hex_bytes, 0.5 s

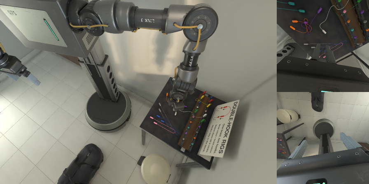R -532 501 355, 0 100 0, -97 0 25, 110. L 201 778 331, 7 100 1, 16 -1 -99, 18. Base. Camera 1689, -2 87 49, 100 3 0

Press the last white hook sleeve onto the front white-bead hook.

80080080080080080000088C8058B27F866441AD57800800800
